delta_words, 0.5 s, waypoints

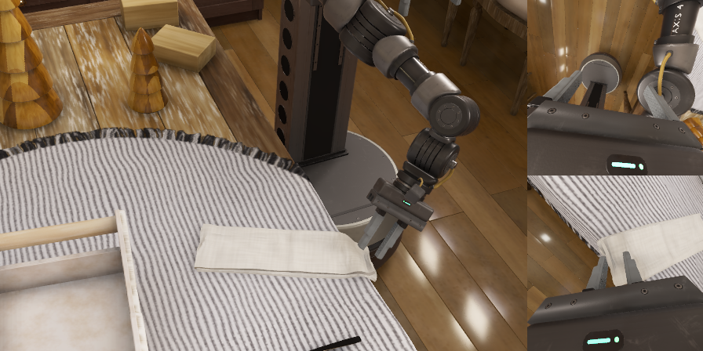R 238 1007 893, -49 74 -46, -87 -45 19, 28. L 345 686 1238, 0 100 0, -92 0 -40, 110. Camera 1037, 2 68 73, 100 -3 0

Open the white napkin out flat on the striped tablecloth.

R left 16 up 48 away 1 tipaway 4 ccw 1 tipright 6 open 13 L right 0
